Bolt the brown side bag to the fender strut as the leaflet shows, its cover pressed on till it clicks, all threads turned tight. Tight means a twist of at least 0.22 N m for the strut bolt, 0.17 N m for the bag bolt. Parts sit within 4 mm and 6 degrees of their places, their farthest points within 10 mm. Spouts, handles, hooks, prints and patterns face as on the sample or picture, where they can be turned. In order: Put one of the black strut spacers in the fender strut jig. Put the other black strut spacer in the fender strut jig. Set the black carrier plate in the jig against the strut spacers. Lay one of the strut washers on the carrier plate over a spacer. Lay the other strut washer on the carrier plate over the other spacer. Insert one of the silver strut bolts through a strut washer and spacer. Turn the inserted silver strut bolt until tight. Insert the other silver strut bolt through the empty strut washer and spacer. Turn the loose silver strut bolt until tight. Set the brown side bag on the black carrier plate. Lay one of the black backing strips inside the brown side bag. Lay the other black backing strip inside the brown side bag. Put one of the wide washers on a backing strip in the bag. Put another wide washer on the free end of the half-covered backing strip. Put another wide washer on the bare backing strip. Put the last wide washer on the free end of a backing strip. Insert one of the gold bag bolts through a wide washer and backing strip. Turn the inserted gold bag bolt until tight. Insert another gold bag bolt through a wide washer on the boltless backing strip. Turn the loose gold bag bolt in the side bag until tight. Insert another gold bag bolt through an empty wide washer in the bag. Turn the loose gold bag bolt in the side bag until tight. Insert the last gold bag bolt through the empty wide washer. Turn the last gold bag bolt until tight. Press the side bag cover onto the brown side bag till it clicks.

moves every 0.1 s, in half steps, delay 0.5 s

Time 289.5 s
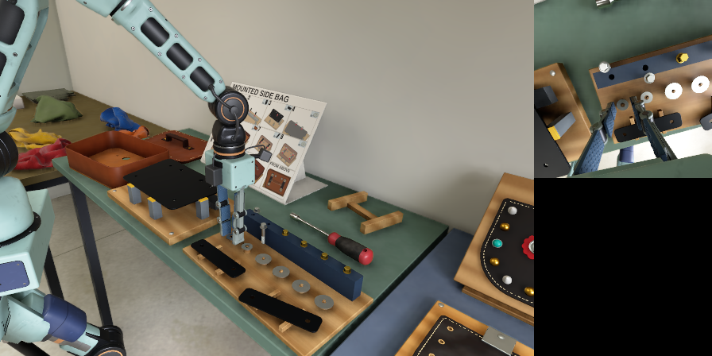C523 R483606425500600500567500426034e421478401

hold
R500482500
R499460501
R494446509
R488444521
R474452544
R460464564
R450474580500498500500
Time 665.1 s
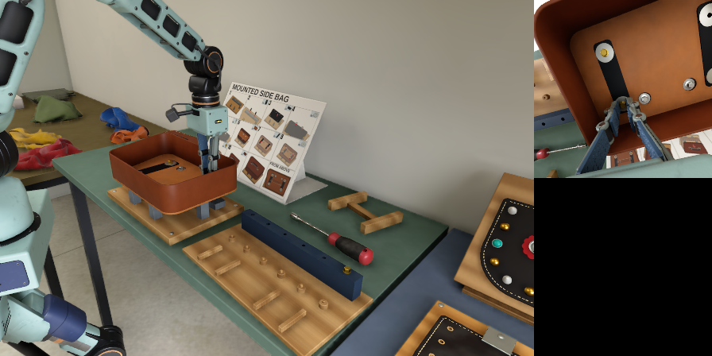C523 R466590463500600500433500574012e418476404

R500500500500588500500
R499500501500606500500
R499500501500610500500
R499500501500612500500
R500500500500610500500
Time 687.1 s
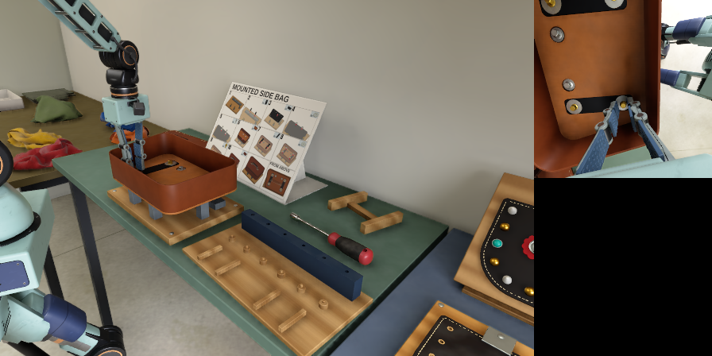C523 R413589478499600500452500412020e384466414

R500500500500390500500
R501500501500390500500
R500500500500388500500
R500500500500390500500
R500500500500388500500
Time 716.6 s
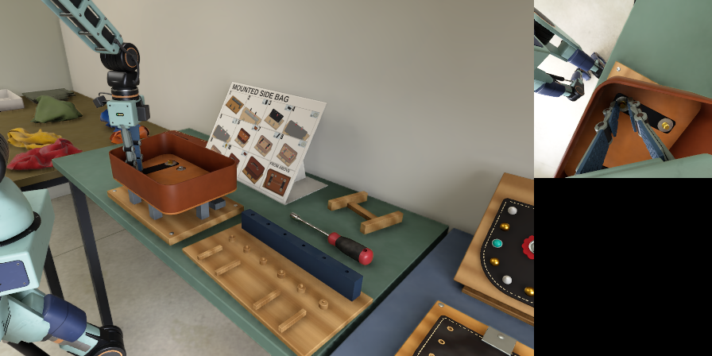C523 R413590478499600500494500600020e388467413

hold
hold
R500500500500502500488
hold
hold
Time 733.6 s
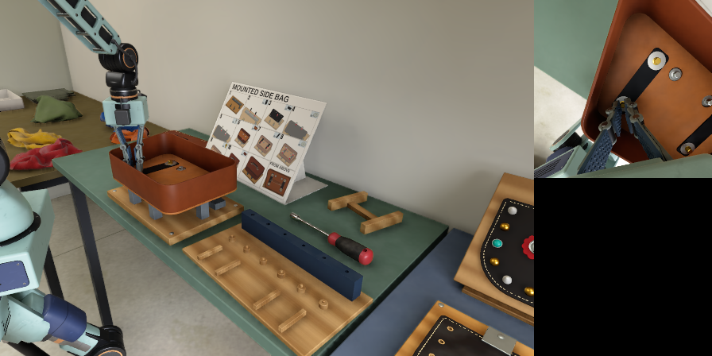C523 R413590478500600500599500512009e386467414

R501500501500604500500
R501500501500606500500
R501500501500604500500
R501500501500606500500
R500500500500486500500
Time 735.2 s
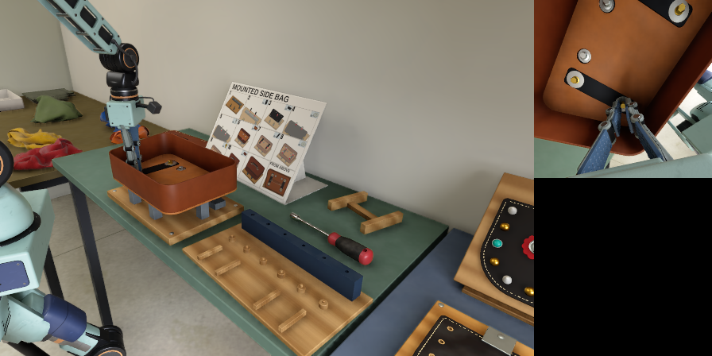C523 R413590478499600500499500400015e385467415

R500454500
R500432500
R500420500
R500430500
R500450500
R501476501
R500494500
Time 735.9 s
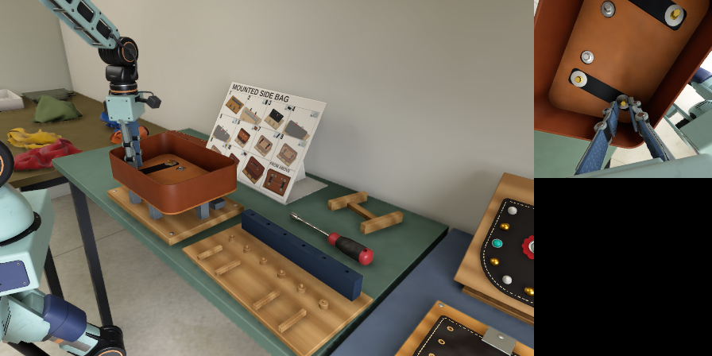C523 R413585478499600500499500400027e383466412

hold
R499500501
hold
R500500500 B500503500
B500509500
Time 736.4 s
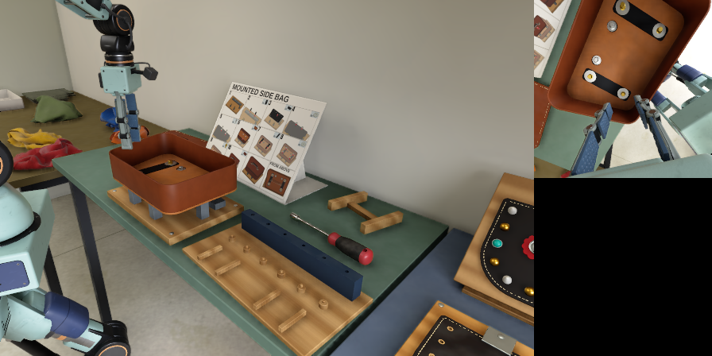C523 R413570478499600500499500400050e377465406

B500516500
B500521500
B499526500
B499530500
B499533500
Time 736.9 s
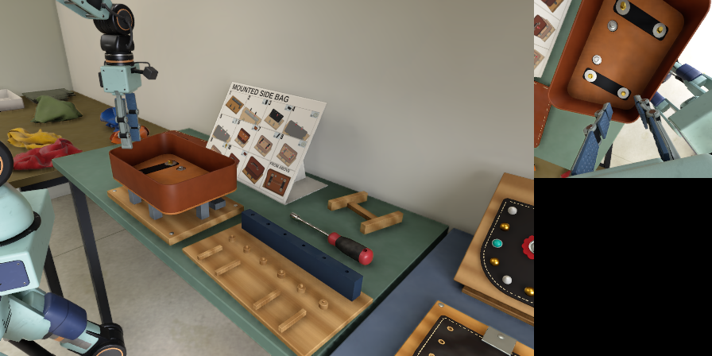C523 R413570479499600500499500400050e377465406

B500535500
B500535500
B499533500
B499531500
B500529500
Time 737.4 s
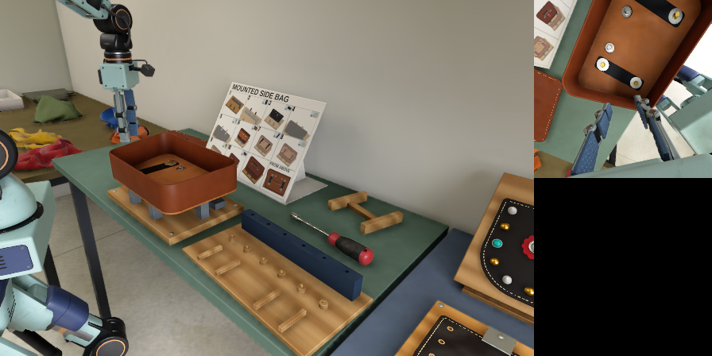C523 R407570491499600500499500400050e372465417

B500525500
B499520500
B499514500
B500508500
hold
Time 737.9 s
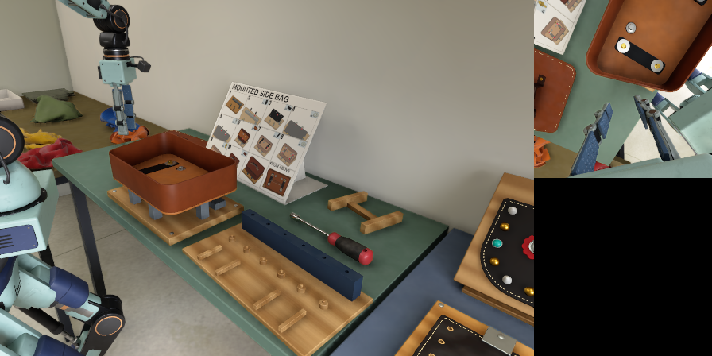C523 R400570508499600500499500400050e365465435

hold
hold
hold
R504500518500506500500
R510500541500512500500
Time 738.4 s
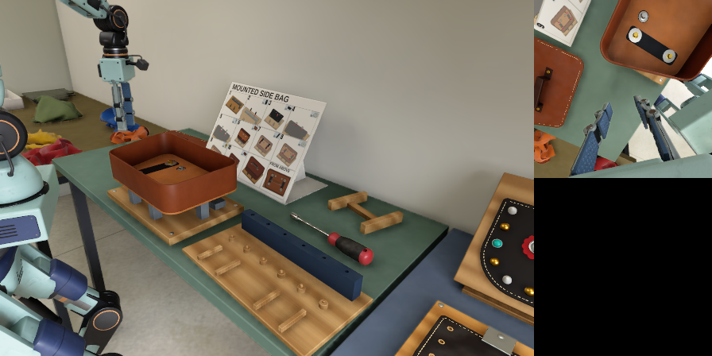C523 R396570516499600500499500400050e361465444

R516502566500516500500
R522500586500522500500
R525500597500526500500
R525502600501528499500
R525502600501528499500
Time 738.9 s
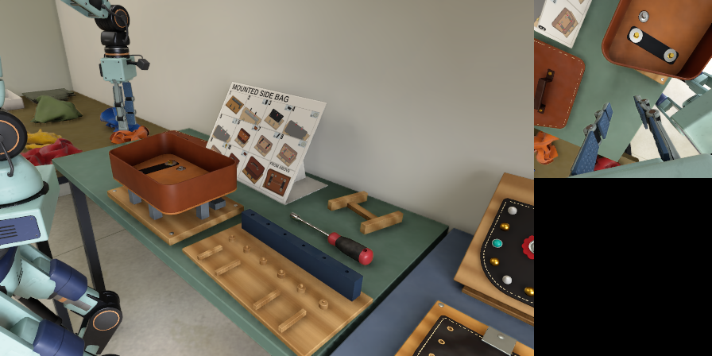C523 R397570518499600500496500400050e362465445

R525500600503528500500
R527500602503530500500
R527500602501532499500
R527502602501532499500
R527502599503530497500
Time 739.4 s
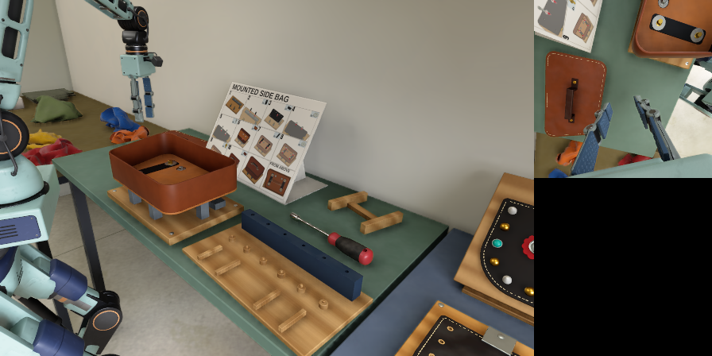C523 R403570543499600499473499404050e375470463

R525510594503528497500
R524522587503526500500
R518540562503516500500
R510552538
R504566518
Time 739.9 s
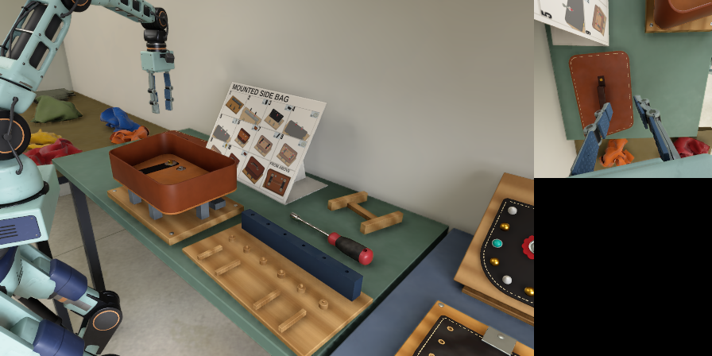C523 R410570570499600499446499416050e385484486

R503576506
R503566500
R500544500
R499522499
hold
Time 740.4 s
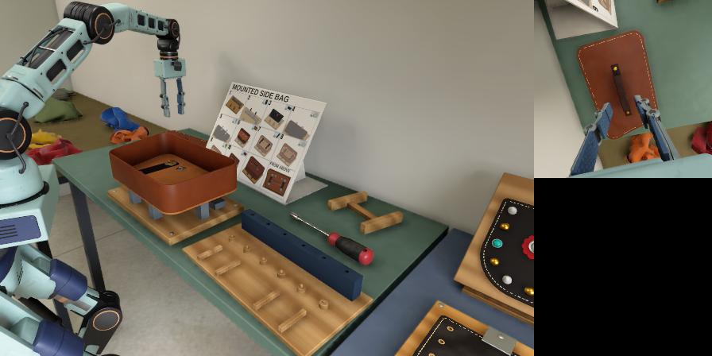C523 R415580587499600500434499425050e388503504

hold
hold
R501516501
R500532503
R500540500
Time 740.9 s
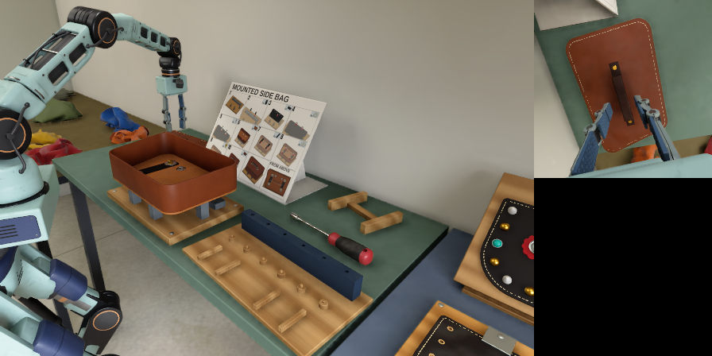C523 R415593588499600501434500425050e389506505

R500536500
R500528500
R500520500
R500510500
R500502500
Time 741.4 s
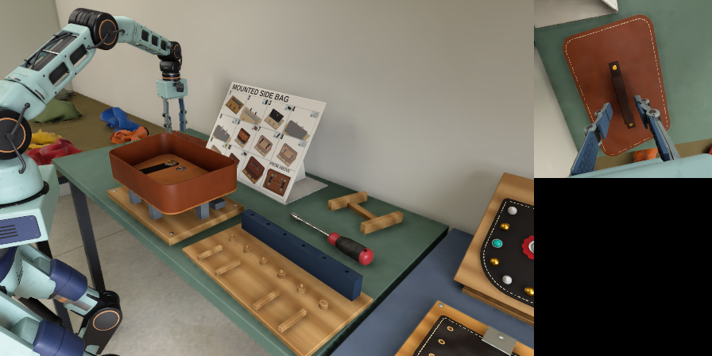C523 R415597588499600501434500425050e389507506

hold
hold
R500498500500500500460
R500500500500500500460
R500500500500500500460
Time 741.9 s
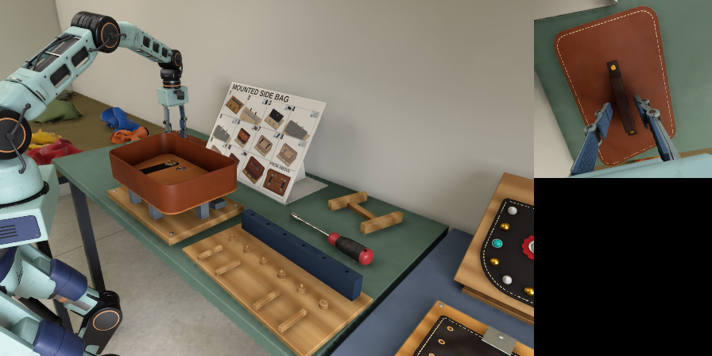C523 R415603588499600501434500425050e390508507

R500500500500500500460
R500500500500500500470
hold
hold
hold
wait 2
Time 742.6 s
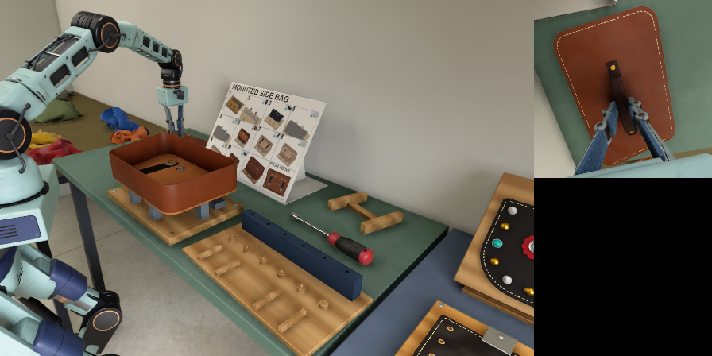C523 R415603588499600501434500425023e390508507

R499482499
R494462497
R484442487
R473428476500498500500
R463416466
R459412459
R463412452
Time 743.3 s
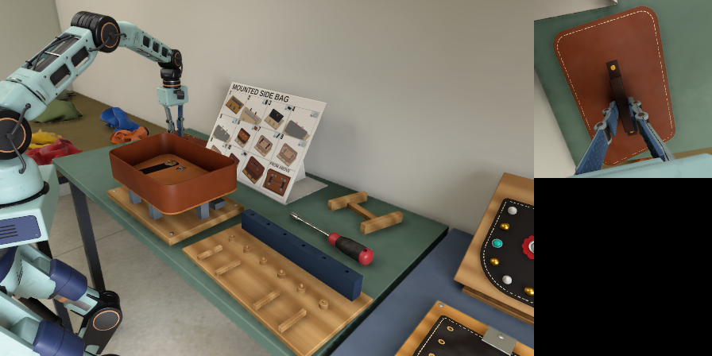C523 R415603588499600501434500425022e390508506

R471414444e484442442
R484420434
R498426425499502501500
R515438416
R530450412497502500500
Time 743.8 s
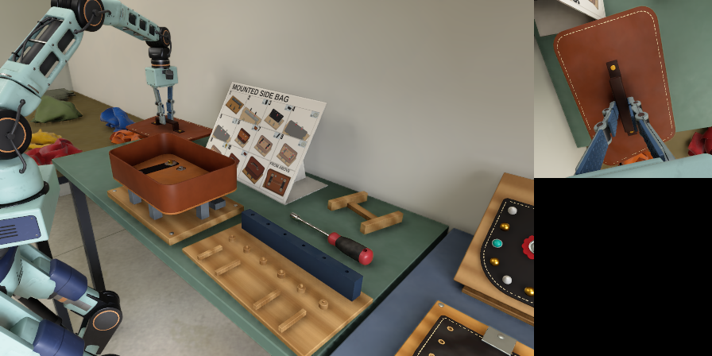C523 R408584582499600501435501424022e384493497

R543466410497504500500
R551478408
R554486407499502501500
R554490407499504501500
R554496407
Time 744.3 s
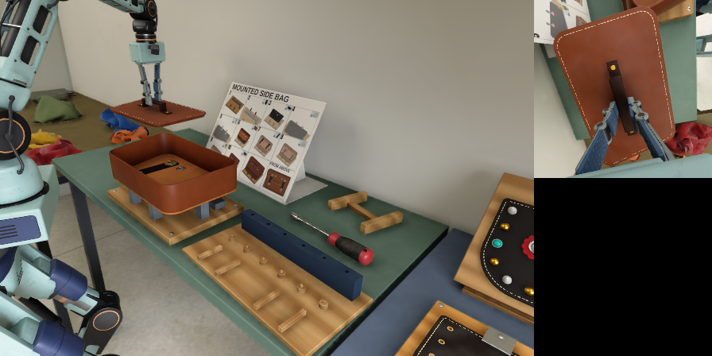C523 R404561562499600501434501424022e379478478

R551502408499502499500
R551506408499502499500
R550510406499504499500
R547514406
R544516403499504501500
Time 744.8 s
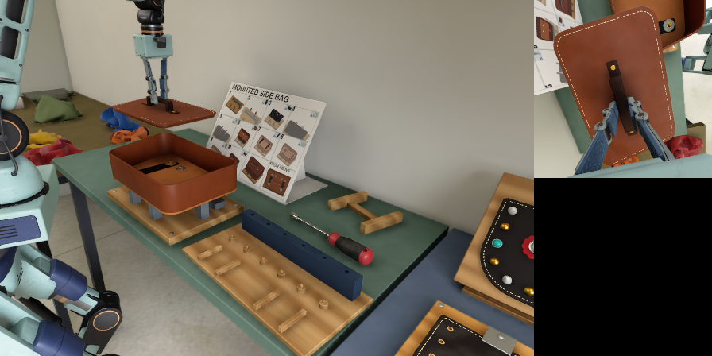C523 R418556537499600501432500426022e376470461

R539514403
R531512399499502499500
R519508395
R506506397
R499504409
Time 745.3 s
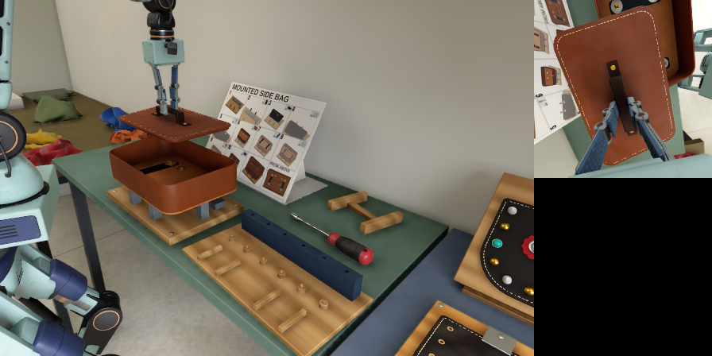C523 R431558512500600501431500428022e372467450

R495504428
R494512455
R498518476
R500512494
hold
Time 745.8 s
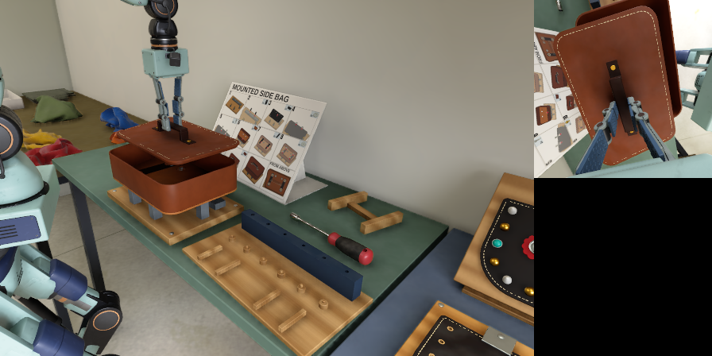C523 R439562484500600501430501429022e366465441

hold
R500498500
R500500500
R500504500
R500508500
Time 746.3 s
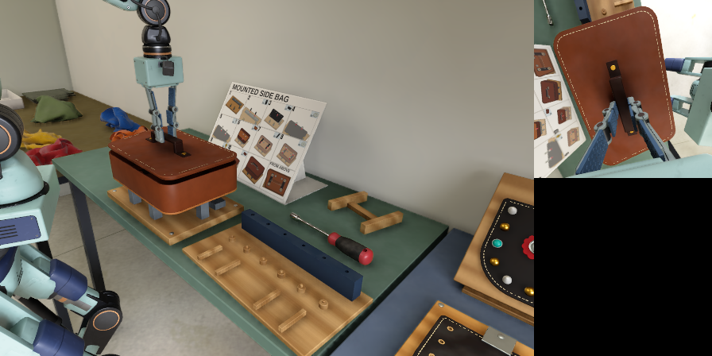C523 R438565473500600500429500429022e363465439

R500510500
R500510500
R500508500
R500508500
R500510500
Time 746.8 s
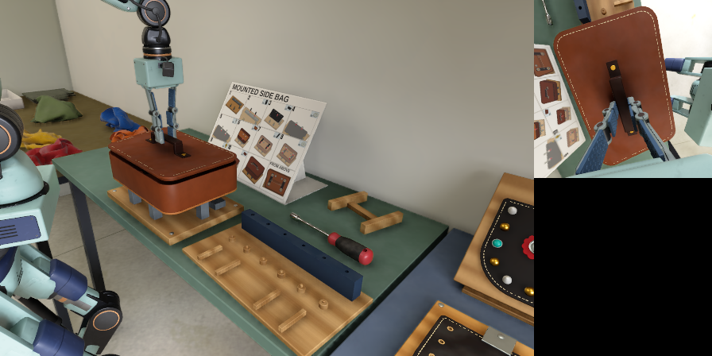C523 R438565473500600500429500429022e363465439

R500510500
R500508500
hold
R501498501
hold
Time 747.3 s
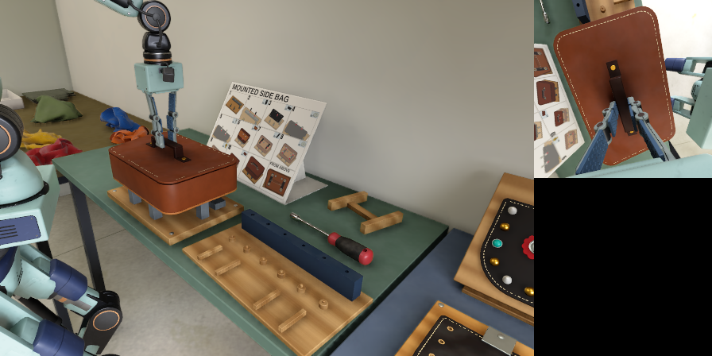C523 R438568473500600500429500429022e364465439

hold
hold
hold
hold
R501504501
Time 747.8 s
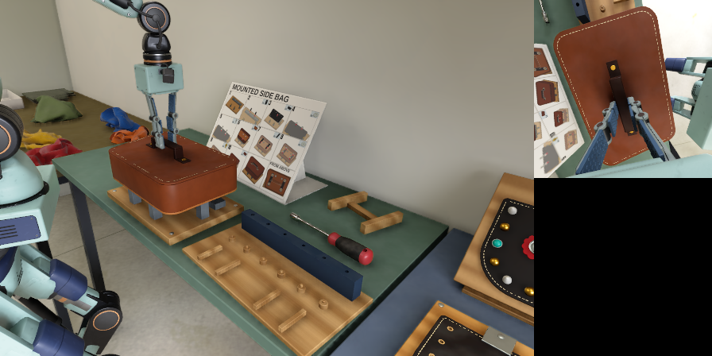C523 R438569473500600500429500429022e364465439

R501510501
R501516501
R501522501
R501528501
R501532501
hold
R501532501
hold
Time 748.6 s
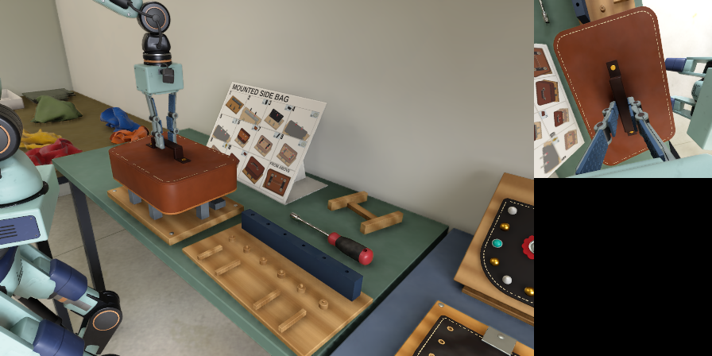C523 R438569473500600501429500429022e364465439

R501528501500500503500
hold
hold
R501532501
R501536501
hold
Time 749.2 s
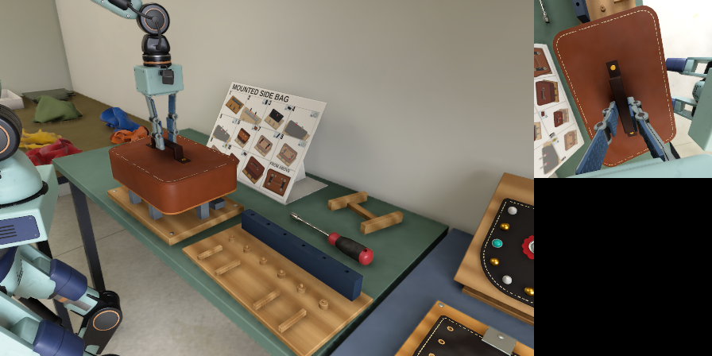C523 R438569473500600501430501429022e364465439

hold
hold
hold
R501520501
R501512501
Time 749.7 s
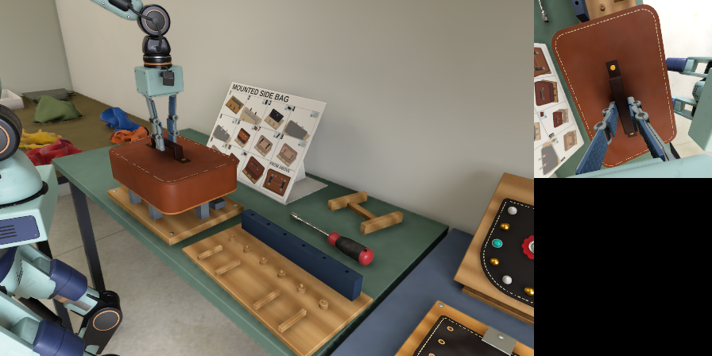C523 R438570473500600501430500429023e365465440

R501504501
R501498501
R501496501
hold
hold
R500498500500500500500
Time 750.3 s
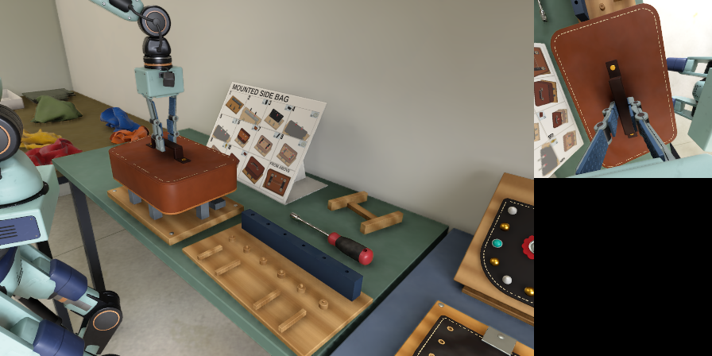C523 R438570473500600501430500429022e365465440

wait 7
R500500500500500500538
hold
hold
hold
hold
hold
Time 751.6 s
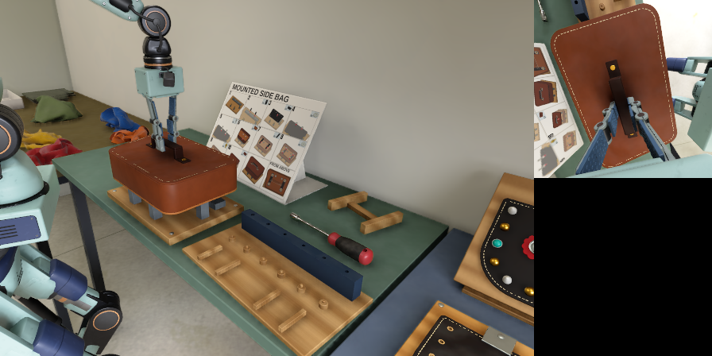C523 R438570473500600501430500429022e364465439

hold
hold
R500482500
R500462500
R494440494499500501500
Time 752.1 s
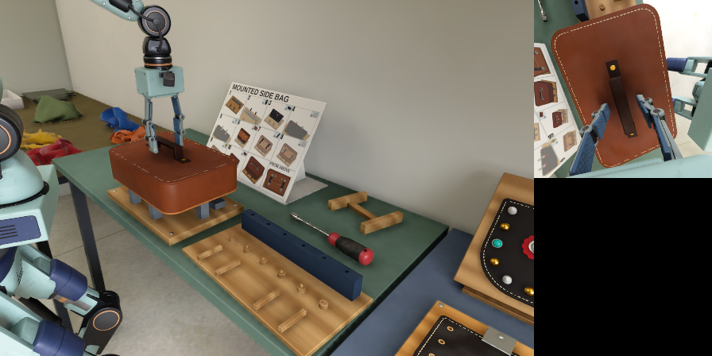C523 R438570473500600501430500429060e364465439

R490428490
R487422487
R486426486
R489444489
R493462493
R497482497
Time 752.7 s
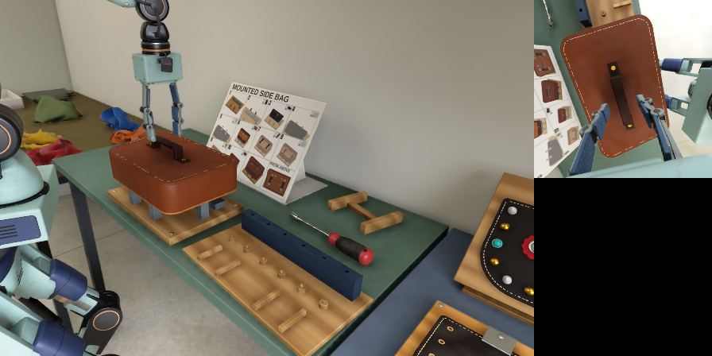C523 R437561472499600500430500429060e362465438

hold
hold
hold
hold
hold
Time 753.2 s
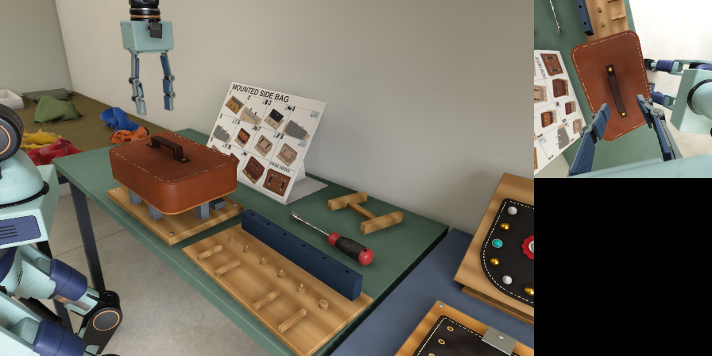C523 R434545469499600500430500429060e355465434

hold
hold
hold
hold
hold
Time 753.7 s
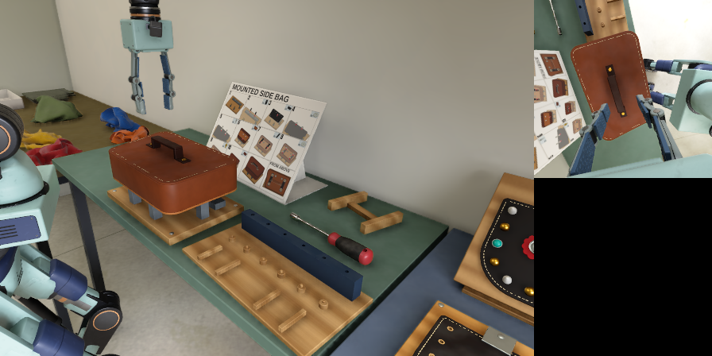C523 R434545469499600500430499429060e355465434

hold
hold
hold
hold
hold
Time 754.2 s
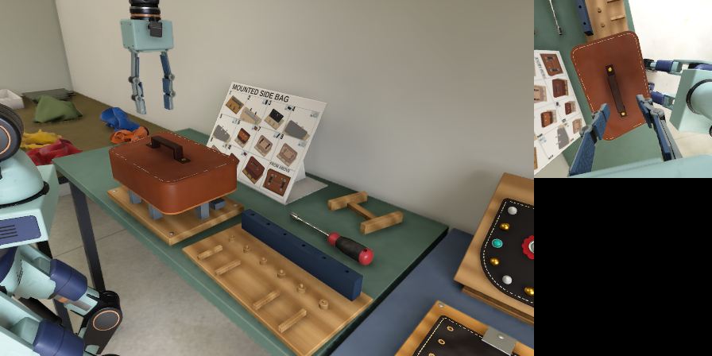C523 R434545469499600500430499429060e355465434

done
